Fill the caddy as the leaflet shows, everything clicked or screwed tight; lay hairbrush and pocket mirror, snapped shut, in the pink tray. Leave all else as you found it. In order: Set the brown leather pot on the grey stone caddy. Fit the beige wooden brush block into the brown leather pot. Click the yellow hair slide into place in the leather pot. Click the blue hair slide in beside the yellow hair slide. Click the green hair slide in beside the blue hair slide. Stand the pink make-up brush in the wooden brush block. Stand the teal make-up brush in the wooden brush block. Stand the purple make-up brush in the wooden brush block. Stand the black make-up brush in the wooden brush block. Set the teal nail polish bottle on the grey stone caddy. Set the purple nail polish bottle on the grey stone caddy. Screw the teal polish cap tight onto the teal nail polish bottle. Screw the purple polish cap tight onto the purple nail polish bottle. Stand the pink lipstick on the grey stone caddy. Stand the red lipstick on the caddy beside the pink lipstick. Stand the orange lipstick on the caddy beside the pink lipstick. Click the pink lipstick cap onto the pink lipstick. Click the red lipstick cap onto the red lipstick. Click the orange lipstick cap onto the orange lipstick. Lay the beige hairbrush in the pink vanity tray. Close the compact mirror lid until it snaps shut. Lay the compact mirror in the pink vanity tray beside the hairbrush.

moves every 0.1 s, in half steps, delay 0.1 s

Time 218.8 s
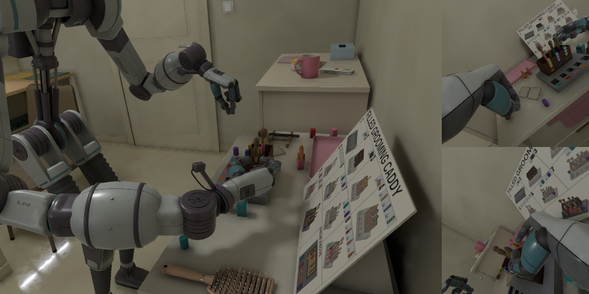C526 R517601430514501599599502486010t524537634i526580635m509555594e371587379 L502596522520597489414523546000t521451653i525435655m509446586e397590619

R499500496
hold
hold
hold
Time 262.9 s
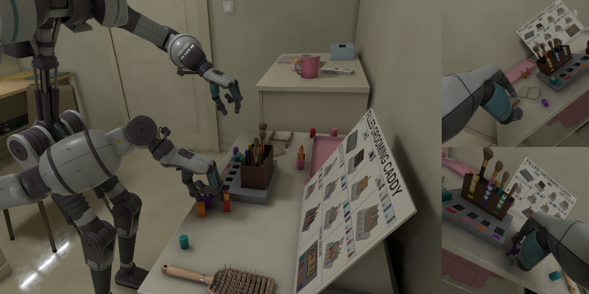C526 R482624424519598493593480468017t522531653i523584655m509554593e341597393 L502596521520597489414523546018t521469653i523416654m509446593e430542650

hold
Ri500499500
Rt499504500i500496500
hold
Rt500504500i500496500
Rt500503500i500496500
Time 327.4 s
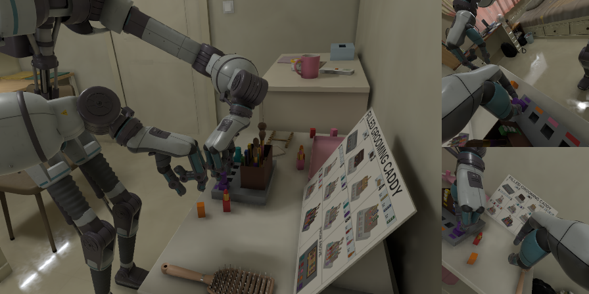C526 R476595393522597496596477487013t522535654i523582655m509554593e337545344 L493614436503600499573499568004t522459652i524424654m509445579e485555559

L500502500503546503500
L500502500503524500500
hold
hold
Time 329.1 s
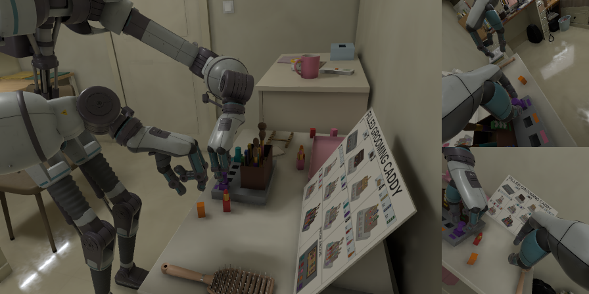C526 R476595393522597497596477487013t522535654i523582655m509554593e336545344 L493614436501600502522498597010t522463653i524420654m509445579e479562570

L498500501499408496500
L498500501500406497500t500501500m500501506
L499500498500400497500t500502500m500501507
L497500497500396497500m500501506
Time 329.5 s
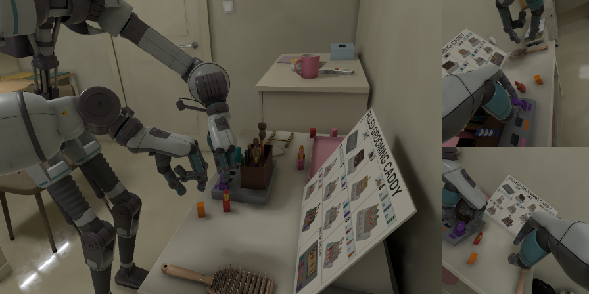C526 R476595393522597497596477487013t522535654i523582655m509554593e336545344 L493614436499600502459498591010t522463653i524420654m509445580e469573572

L497500497502392496500
L499500498502394496500i499499500
L497500500502412496500m500500502
L497500500505436496500m500500503e469524429
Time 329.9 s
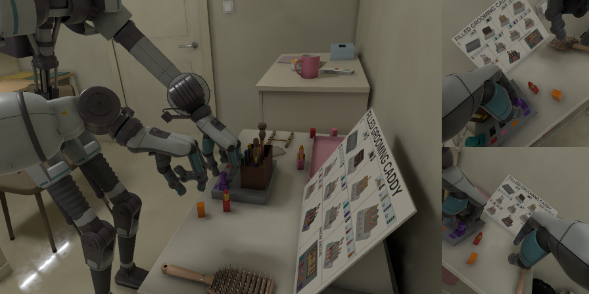C526 R476595393522597497596477487013t522535654i523582655m509554593e337545344 L493614436498600500405498532011t522465653i523419654m509446586e452590554

L500500500505462496500t500501500i500499500e495504457
L502500499503482497500m499500503e510492481
Lm499500503
Lm500500503
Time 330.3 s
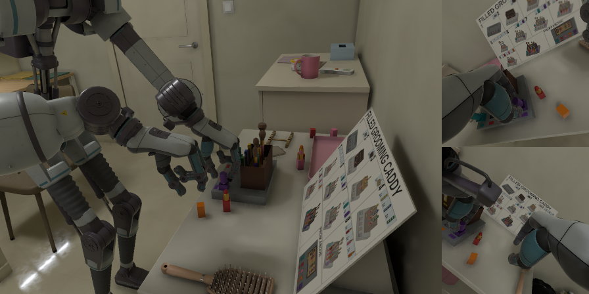C526 R476595393522597497597477487013t522535654i523582655m509554593e337545344 L493614436499600501400499509013t521465653i523418655m509446589e452590549

Lm500499502
hold
hold
L500498500499500498500t500496500i500504500
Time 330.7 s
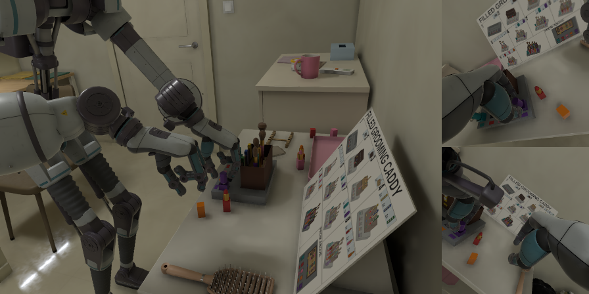C526 R476595393522597497596477487013t522535654i523582655m509554593e336545344 L493614436499600501400499508013t521466653i523418655m508446592e453590549

L500496500
Li500504500
Lt500497500i501504500
Li501504500
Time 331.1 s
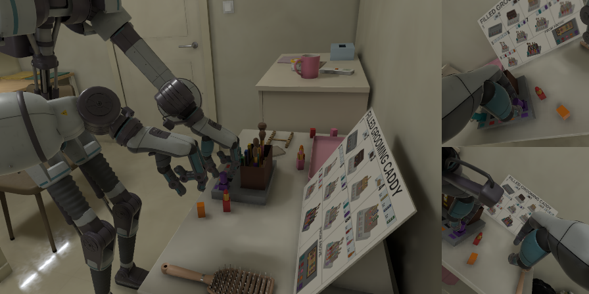C526 R476595393522597497596477487013t522535654i523582655m509554593e336545344 L493613436500600501400500508007t522462653i523422655m508446593e452590549

Lt500502500i500499500
Lt500498499i500503499m500500499
Lt501493498i501508498m500500496
Lt501489498i502511497
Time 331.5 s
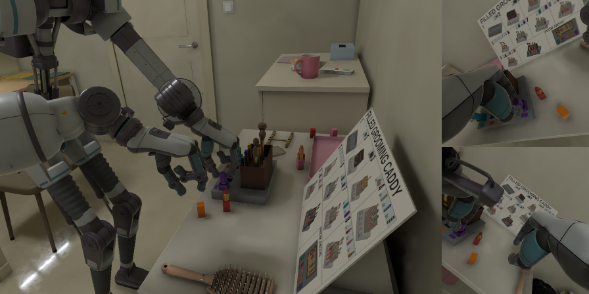C526 R476595393522597497596477487013t522535654i523582655m509554593e336545344 L493613436500600501400500508007t522462653i524424655m508445592e452590549

Lt501490498m500500496
Lt500490497i501510497m500500496
L502500499500504500500t501490497m500500496
L502500499500520500500m500500496
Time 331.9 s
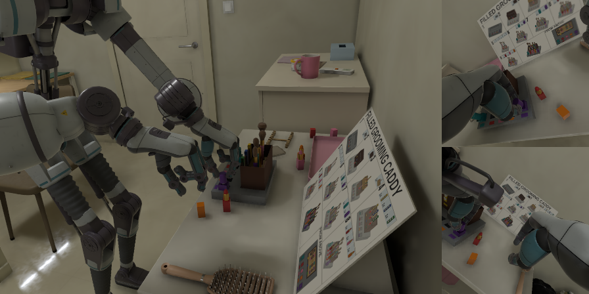C526 R476595393522597497596477487013t522535654i523582655m509554593e336545344 L493613436500600501400500509005t521460652i524425654m509445586e453590549

L501502502500540500500m500500496
L501502502500568500500e539468577
L501502502498592501500m500500496
L501502502497606503500e561436597
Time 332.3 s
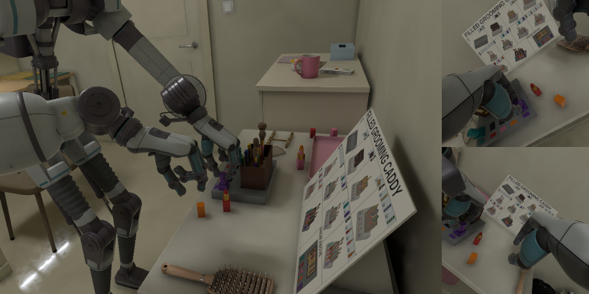C526 R476595393522597497596477487013t522535654i523582655m509554593e336545344 L493613435501600502414500551005t521460652i524425654m509445581e460584561

L500502503497608503500
L501502502497602503500
L500502500495596504500
L500502500497592505500
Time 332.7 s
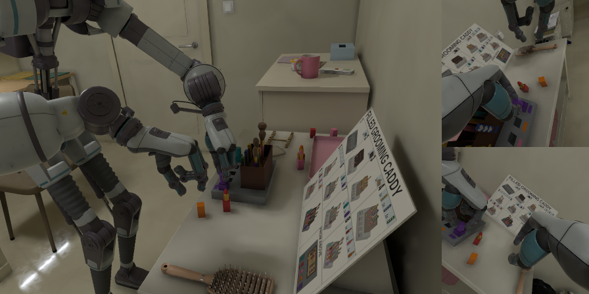C526 R476595393522597496596477487013t522535654i523582655m509554593e336545344 L493614436502600502462499592004t521460652i524424654m509445579e469573572

L501500502498588504500
L501500502498586504500
L500502500498586504500
L502502499501586504500
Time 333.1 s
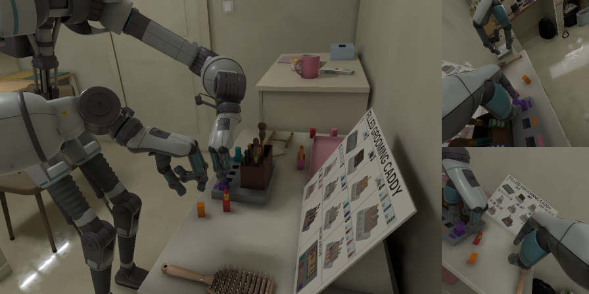C526 R476595393522597496596477487013t522535654i523582655m509554593e336545344 L493614436502600500523500597004t521460652i524424654m509445579e480560572

L502502499503590503500
L502502499501598502500
L500502500500590503500
L499500498503572503500
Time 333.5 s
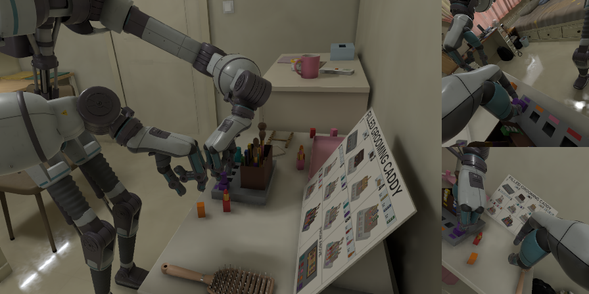C526 R476595393522597496596477487013t522535654i523582655m509554593e337545344 L493614435501600499578500563004t521460652i524424654m509445579e485555558

L500500500504546502500
L500500500503524500500
hold
L498502501502504499500
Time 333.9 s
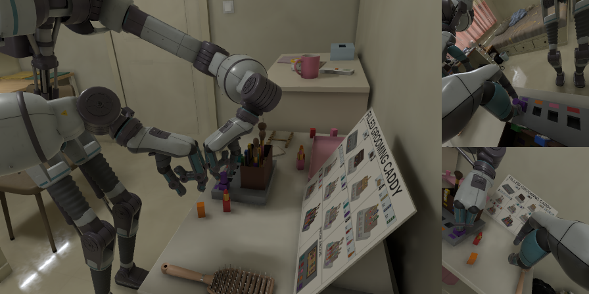C526 R476595393522597497596477487013t522535654i523582655m509554593e337545344 L493614435500600499592500538004t521460652i524424654m509445579e487552547

hold
hold
L500500500t501493499i501508498m500499500
Lt500498500i500502500m500499500
Lt500500499i500499500m500501500
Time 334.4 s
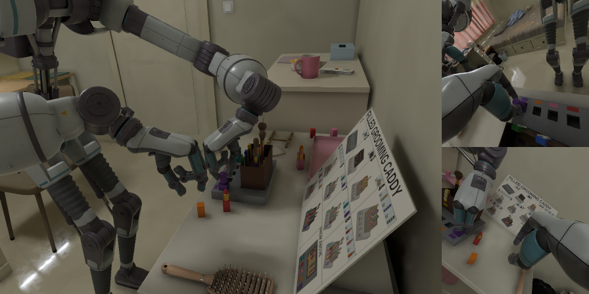C526 R476595393522597497596477487013t522535654i523582655m509554593e336545344 L493614435500600500593500537005t521460653i524424655m509445579e487552547

L500500500498496501500t500501500m500501500
L500500500498480501500t500501500e500500521
L500500500500460500500t500501500i500499500
L501498502500432500500t500502500i499497500
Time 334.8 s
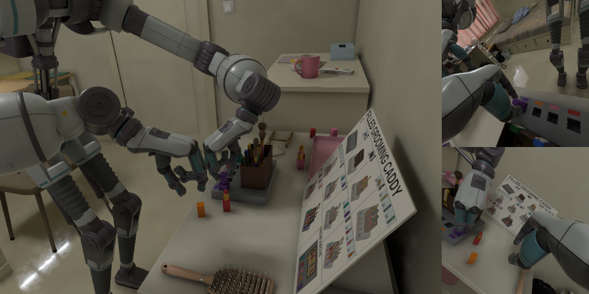C526 R476595393522597497596477487013t522535654i523582655m509554593e336545344 L493614435500600500589500546007t521462653i524423655m509445579e487552548

L500500503500408500500
L500500503498402501500i500499500
L498498501497406500500i500499500m500500502e461546578
L498500501497410500500t501501500i500499500m500501509e454554563
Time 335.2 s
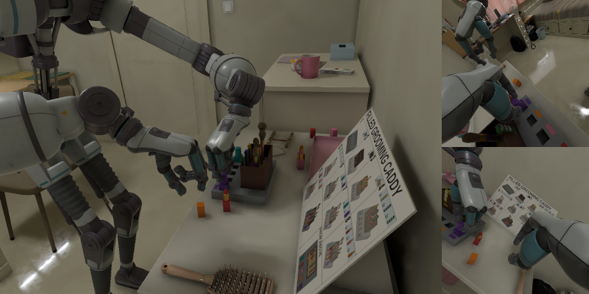C526 R476595393522597497596477487013t522535654i523582655m509554593e336545344 L494614436500600501546499589010t521464653i523420655m509445579e484556563

L497500500497412497500i500498500
L500498500497414497500t500502501m500500504
L500500500497410497500m500500503
L498502501499408498500m500500503
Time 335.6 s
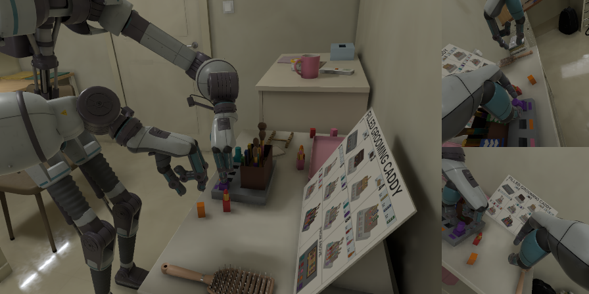C526 R476595393522597497596477487013t522535654i523582655m509554593e336545343 L493614436499600501478499597013t521466653i523418655m509447587e473568574

L499498498500402497500
L499498498500396497500m500500503
L499500498502392496500m500499503
L499500498502394496500
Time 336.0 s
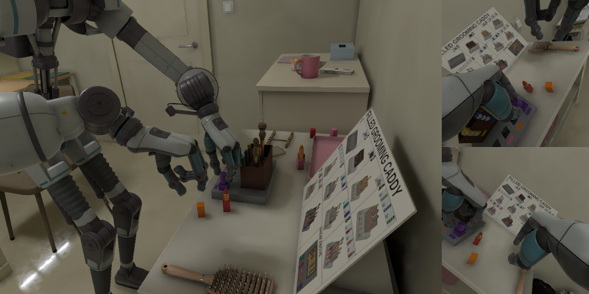C526 R476595393522597497596477487013t522535654i523582655m509554593e336545344 L493614436498600500425499566013t521466654i523418655m509447591e463579568

L499498498502408496500
L499500498505430496500
L500500500505458496500
L499500498503480497500e496502474
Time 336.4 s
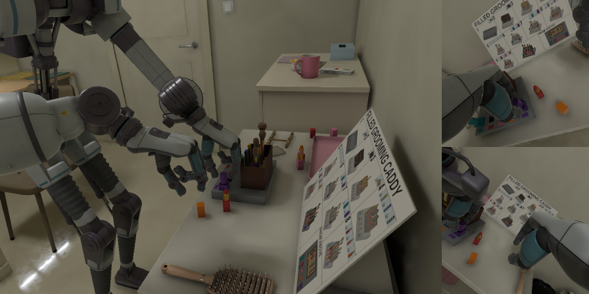C526 R476595393522597497596477487013t522535654i523582655m509554593e337545344 L493613436499600499401499512014t521466654i523418655m509446593e450591550

L500500500503492497500
hold
hold
L500500500500500500500
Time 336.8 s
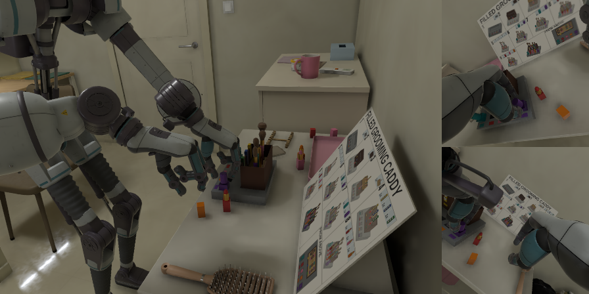C526 R476595393522597497596477487013t522535654i523582655m509554593e337545344 L493613436500600500400500508014t521466654i523418655m509446593e451591548

Lt500497500i500501500
L501500502t500494500i500504500
L501502502t500494500i500505500
L501502502t500494500i500505500
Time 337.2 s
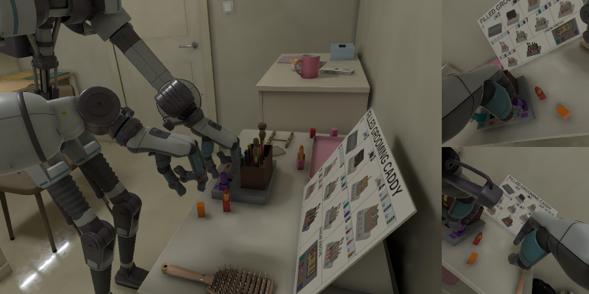C526 R476595393522597497596477487013t522535654i523582655m509554593e336545344 L493613436500600500400500508008t521462654i523420655m509446593e451591548

Lt500494499i501505500
Lt500496499i500503499
Lt501492497i501507497m500500497
Lt501488496i502512496m500501496
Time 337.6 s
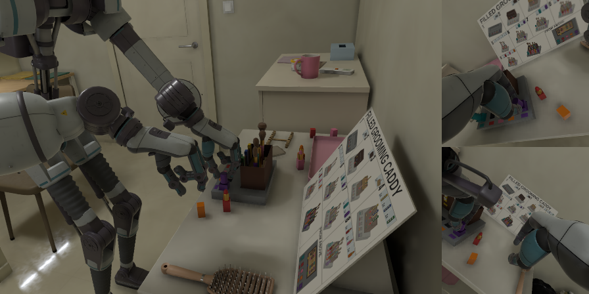C526 R476595393522597497596477487013t522535654i523582655m509554593e336545344 L493614436500600500400500508005t521460654i523423655m509446593e451591549

Li502511497m500500496
Lm500500496
Lm500500496
Lm500500496
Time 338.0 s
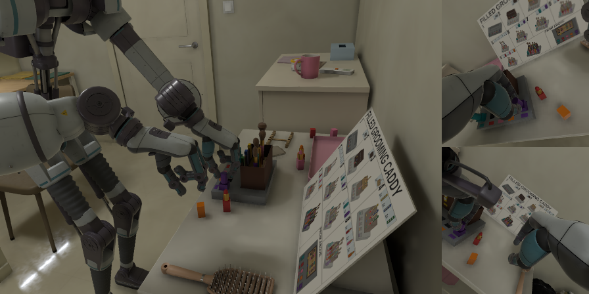C526 R476595393522597497596477487013t522535654i523582655m509554593e337545344 L493614436500600500400500508003t521458653i524423655m509446587e451591549

hold
L500500500498516501500m500500496
L500500500498536501500
L501502502500564500500m500500496
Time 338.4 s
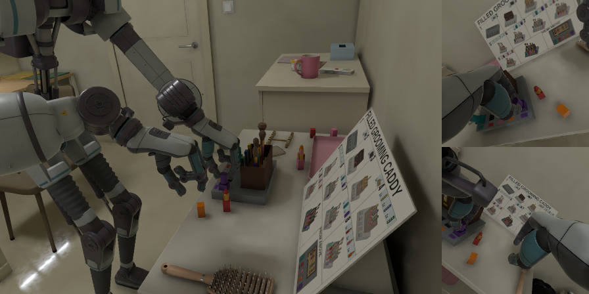C526 R476595393522597497596477487013t522535654i523582655m509554593e336545344 L493614436500600500401500516003t521458653i524423655m509446582e451591550

L501502502500588500500e551454591
L501502502498604501500t502490497m500499498
L501500502497608503500
L501500502497604503500
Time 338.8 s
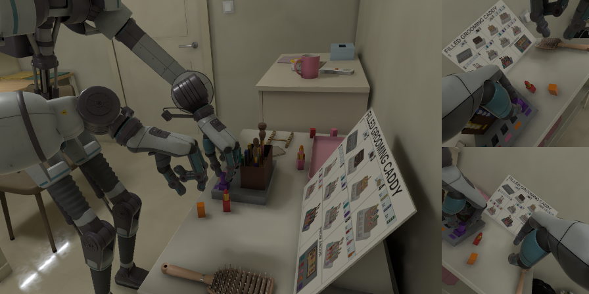C526 R476595393522597497596477487013t522535654i523582655m509554593e336545344 L493614436501600502429500571004t521459653i524423655m509445579e461582565

L501500502497598503500
L501500502497592505500
L501500502497588505500
L501500502498588504500
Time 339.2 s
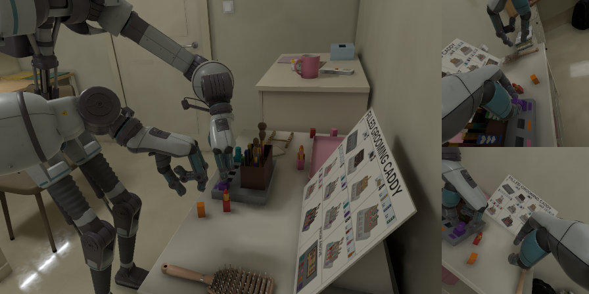C526 R476595393522597496596477487013t522535654i523582655m509554593e336545344 L493614436501600501490499599004t522459653i524423655m509445579e473568573

L503500500500588503500
L502500499501588504500
L500500500501594504500
L499500498501602502500
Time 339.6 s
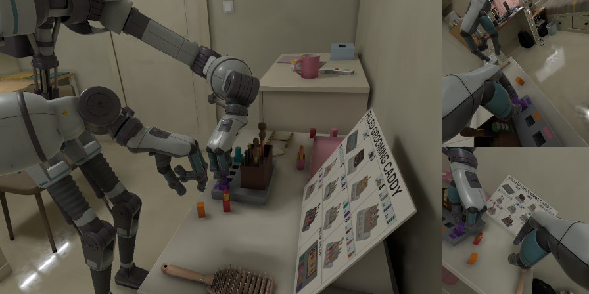C526 R476595393522597496596477487013t522535654i523582655m509554593e337545344 L493614436501600500550500587004t522459653i524423655m509445579e481559567

L500500497501594502500
L499500498503574503500
L500500500503548503500
L500500500503524500500
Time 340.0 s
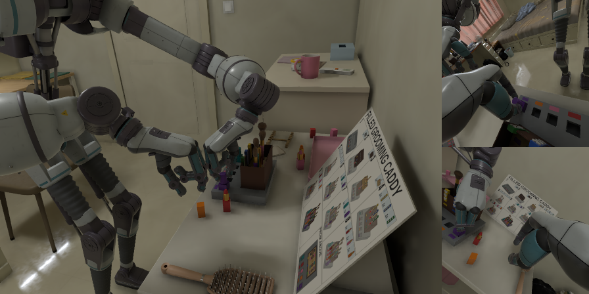C526 R476595393522597496597478487013t522535654i523582655m509554593e337545344 L493614435500600499590501544004t522459653i524423655m509445579e485554550

L498500501503510500500
hold
hold
Lm500499500
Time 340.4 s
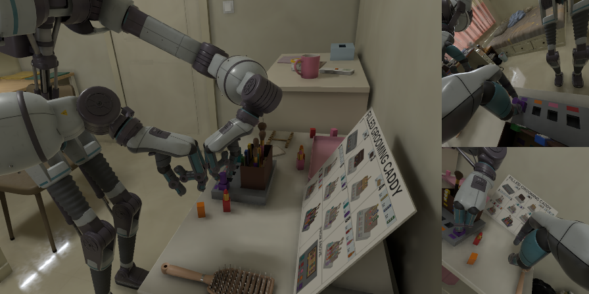C526 R476595393522597497596477487013t522535654i523582655m509554593e336545344 L493614436499600500593500537004t522459653i524423655m509445579e486553546

Lt501495499i501505499
L501498502t500501500i500499500m500501500
Lm500501500
L500498500500496500500t500501500
L500500500500480500500i500499500e501500523
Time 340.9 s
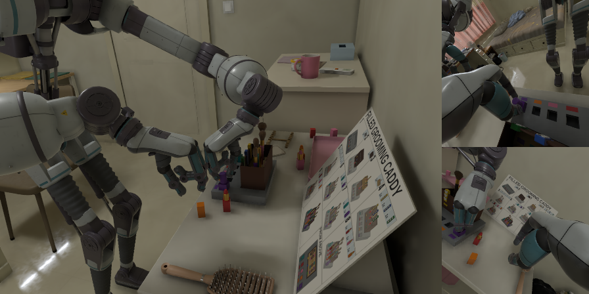C526 R476595393522597497596477487013t522535654i523582655m509554593e336545344 L493614436499600500592500538007t521460653i524421655m509445579e486553546

L500500500500460500500t500501500
L501500502499432498500t500503500i499497500
L500500503499408498500
L500500503499402498500i500499500
